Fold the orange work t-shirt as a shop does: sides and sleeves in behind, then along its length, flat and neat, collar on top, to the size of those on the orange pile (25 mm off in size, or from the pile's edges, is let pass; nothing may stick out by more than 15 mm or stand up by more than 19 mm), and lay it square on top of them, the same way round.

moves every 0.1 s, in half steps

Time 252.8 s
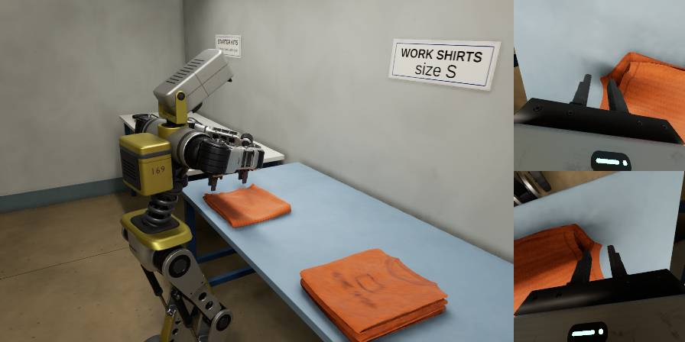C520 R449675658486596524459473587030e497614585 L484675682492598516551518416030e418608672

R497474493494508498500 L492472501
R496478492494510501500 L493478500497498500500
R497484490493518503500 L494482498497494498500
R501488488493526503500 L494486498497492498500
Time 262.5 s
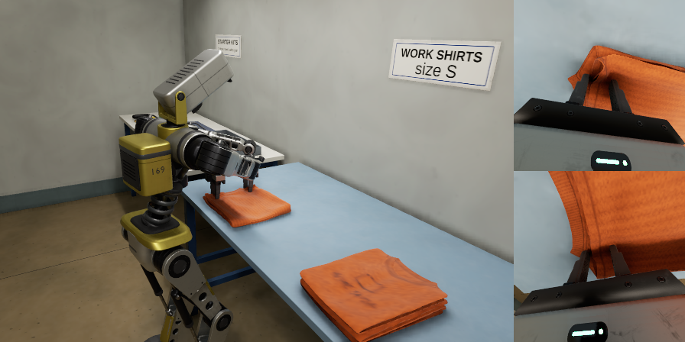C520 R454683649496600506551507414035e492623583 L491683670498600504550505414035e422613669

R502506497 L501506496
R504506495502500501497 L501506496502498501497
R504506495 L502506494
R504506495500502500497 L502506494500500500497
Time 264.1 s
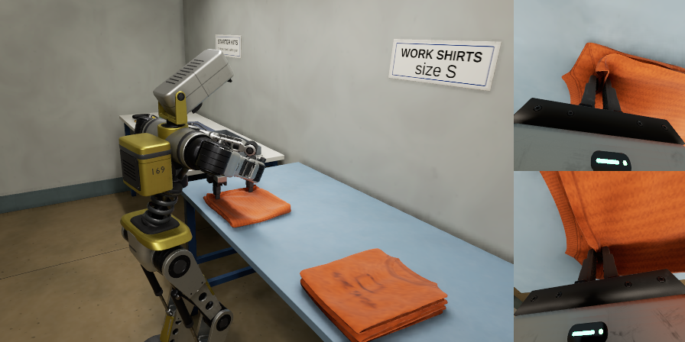C520 R456683646496600507551508414011e496625581 L493683667498600504551505414010e424614668

hold
R501506498500500500497 L499506502502500501497
hold
R502506501500500500497 L499506502500500500497
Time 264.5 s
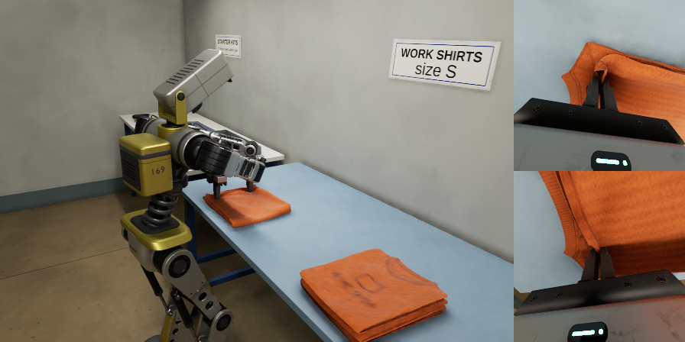C520 R456683645496600507551508414003e497625581 L493683667498600505551505414003e424614668

hold
hold
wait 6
R500502500 L499500502
R500496500 L500496500
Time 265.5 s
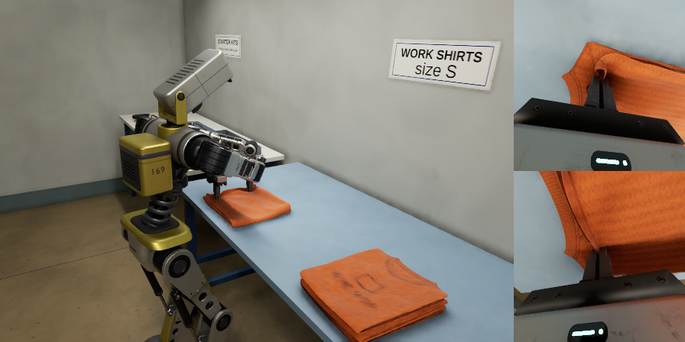C520 R456683646496600507551508414003e497625581 L493683667498600504551505414003e424613668

R503492500 L500492500
R503488500 L500486500
R500484500 L500482500
R500482500 L500482500
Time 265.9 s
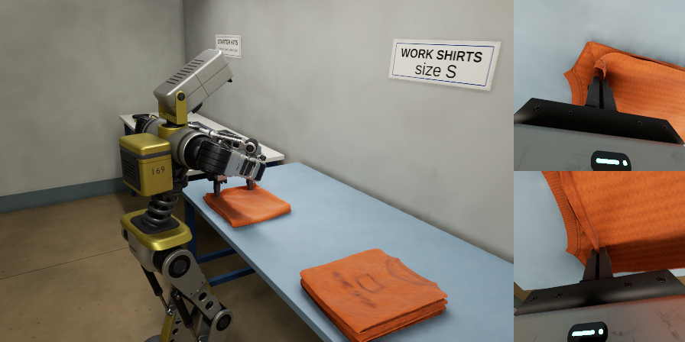C520 R456680645496600507551508414003e497624581 L493680667498600504551505414003e424612669

R499482502 L499482502497500500500
R500482503497502500500 L499482502
R498482503 L498482503
R496482505500500500500 L496482505500502500500
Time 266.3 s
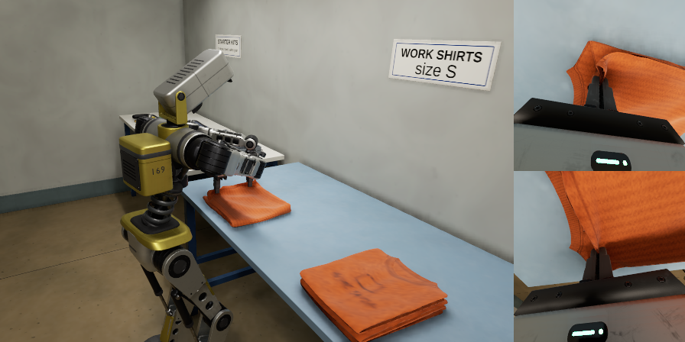C520 R456676646496600506550507414003e497622582 L493676667498600503551504414003e423611670

R495482506 L495482506
R495482506502500501500 L497484508498500499500
R496484509503500502500 L496484509
R495486511 L494484508498500499500
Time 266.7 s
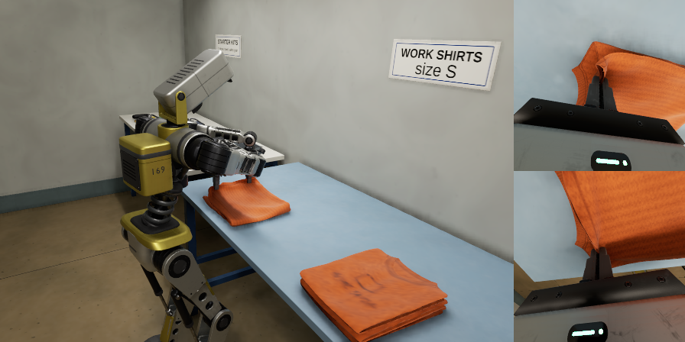C520 R455672648495600508550509414003e497620583 L492672669498600502550503414003e421609671

R493486510502500501500 L493486510498500499500
R493488510503500500500 L495488511497500500500
R496490509 L496488509497500500500
R496490509502500501500 L496490509498500499500
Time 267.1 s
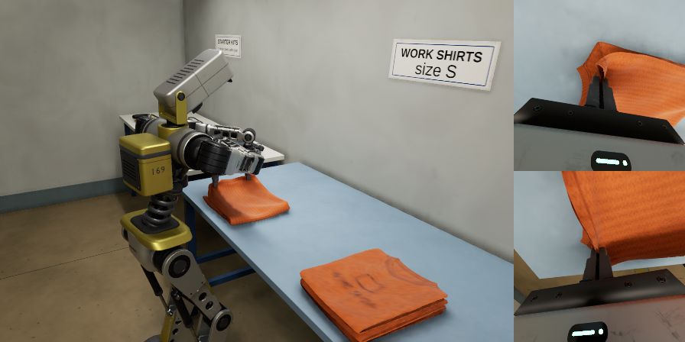C520 R454670650495599509550510414003e496618584 L491669671499600501551501414003e420608672

R496490509 L494492508
R497492508502500501500 L495492506
R498496503
hold
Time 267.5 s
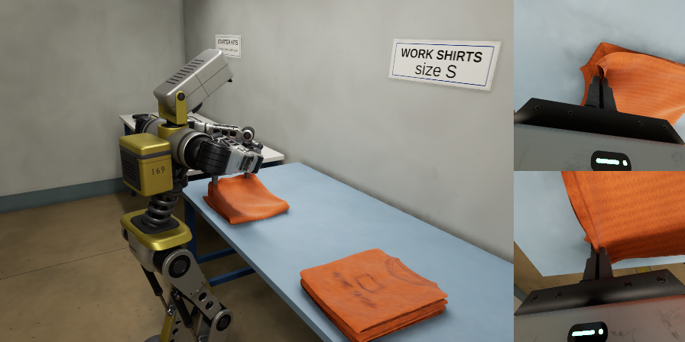C520 R453668651494599510550512414003e495617585 L490668672499600500551501414003e419607672

hold
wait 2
R499506502 L499506502498500499500
R499512502502500501500 L499512502
R499516502 L498516503498500499500
